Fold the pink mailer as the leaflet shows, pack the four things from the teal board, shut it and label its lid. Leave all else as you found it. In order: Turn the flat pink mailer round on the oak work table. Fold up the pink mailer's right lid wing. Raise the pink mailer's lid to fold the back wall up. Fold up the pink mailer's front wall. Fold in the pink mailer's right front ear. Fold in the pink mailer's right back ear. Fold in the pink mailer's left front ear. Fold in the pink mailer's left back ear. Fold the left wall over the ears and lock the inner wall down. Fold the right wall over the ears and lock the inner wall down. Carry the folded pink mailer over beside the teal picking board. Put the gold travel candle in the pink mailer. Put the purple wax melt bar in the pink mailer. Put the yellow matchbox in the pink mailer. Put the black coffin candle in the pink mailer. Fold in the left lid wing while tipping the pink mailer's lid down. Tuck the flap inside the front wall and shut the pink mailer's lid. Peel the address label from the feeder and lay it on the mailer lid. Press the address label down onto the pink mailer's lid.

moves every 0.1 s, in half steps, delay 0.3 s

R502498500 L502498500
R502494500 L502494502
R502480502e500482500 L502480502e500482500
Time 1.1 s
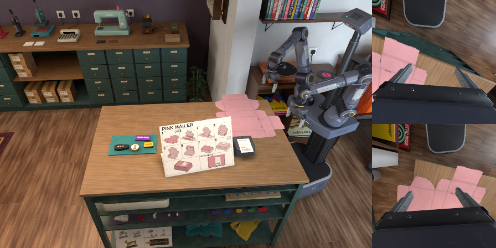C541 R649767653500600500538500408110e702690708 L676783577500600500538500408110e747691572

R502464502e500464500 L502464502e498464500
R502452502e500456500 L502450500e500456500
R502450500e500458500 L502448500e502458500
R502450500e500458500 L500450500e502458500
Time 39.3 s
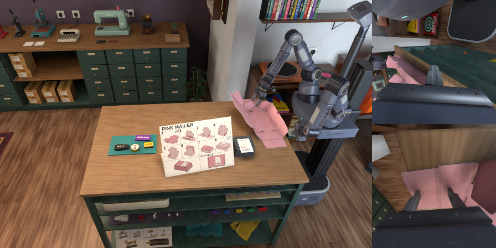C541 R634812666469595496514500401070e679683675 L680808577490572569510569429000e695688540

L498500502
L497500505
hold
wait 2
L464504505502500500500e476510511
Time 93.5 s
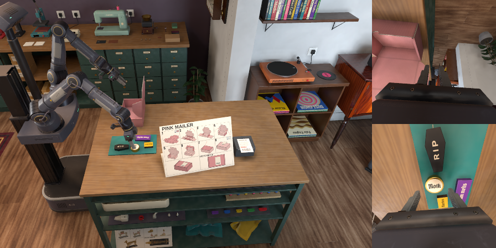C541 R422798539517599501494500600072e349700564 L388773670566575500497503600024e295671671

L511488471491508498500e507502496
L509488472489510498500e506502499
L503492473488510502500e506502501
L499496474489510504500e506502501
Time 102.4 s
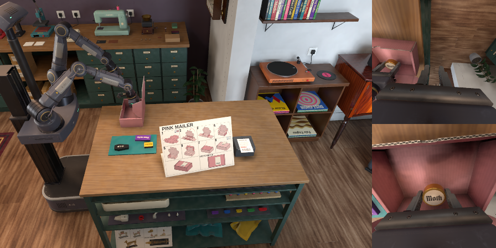C541 R413805624517599500494501600057e334709611 L382776672537593502494500600024e299672674

R500504498
hold
hold
R498498498
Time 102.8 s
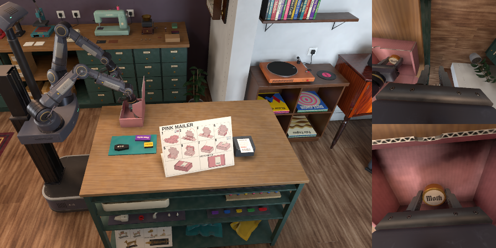C541 R413812623517599501494500600057e336713612 L382776672537593502494500600024e299672674

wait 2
R498442498
R495386495
R476372480
R453394458498500500497e445424478
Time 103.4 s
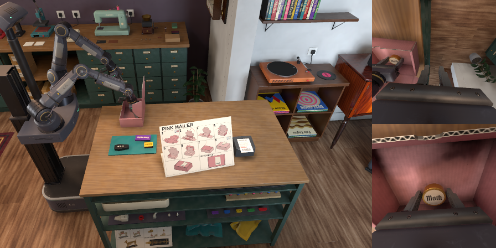C541 R413812623517599501493500600065e337713611 L382776672537593502494500600024e299672674

R428434435e433420473
R412476416e438426464
R419494392500500500500e453434448
R443498377e477448437
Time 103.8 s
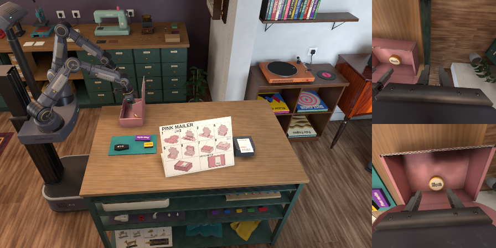C541 R408788619518598501493500600065e327698607 L382776672537593502494500600024e299672674

R478502368e507468431
R511508369e534486434
R550518384498502500500e563514449
R584526408500506500500e585540465
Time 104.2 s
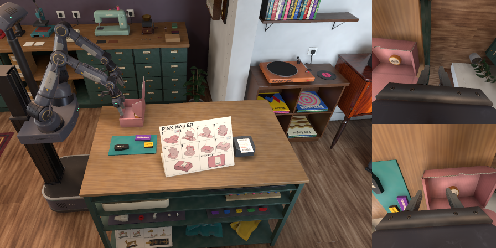C541 R393785598518598502493500600062e317684596 L382776672537593502494500600024e299673674

R607536432500506500500
R614538449500506500500
R617538454500506500500
R610534458500506498500
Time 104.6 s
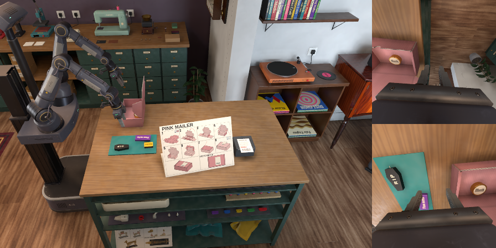C541 R403789574517598501495500600062e329686584 L382776672537593502494500600024e299673674

R570522474500504498500
hold
hold
R496496503
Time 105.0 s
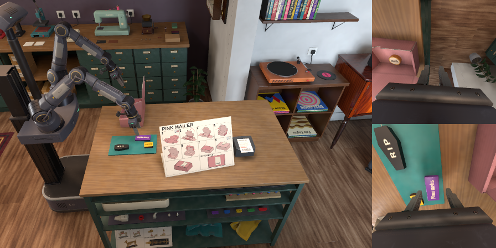C541 R427797563517599500499500600062e349703578 L382776672537593502494500600024e299672674

hold
R500500500
R498514500
R498540498500502500500
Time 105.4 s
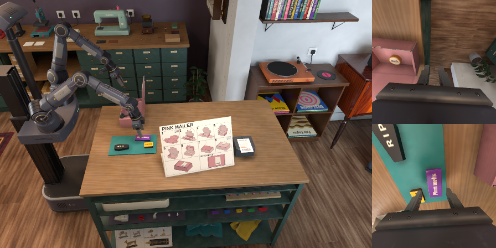C541 R430798562517598500500500600062e351706577 L382776672537593502494500600024e299672674

R498552498
R498550498500502500500
R498532498
R496520501e507516507
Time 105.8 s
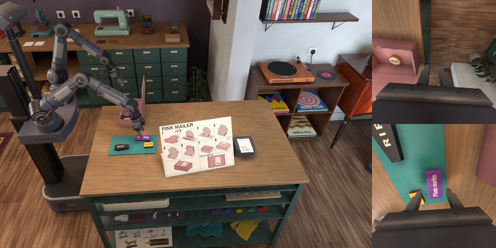C541 R430802562517598500501500600062e352708577 L382776672537593502494500600024e299672674

R498508500
hold
hold
R498498498500500500497
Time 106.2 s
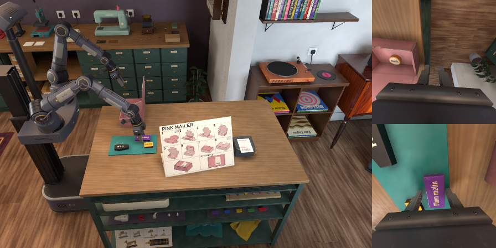C541 R430811562517599500502500600062e354712578 L382776672537593502494500600024e299672674

hold
R498498500
R498498500500500500497
hold
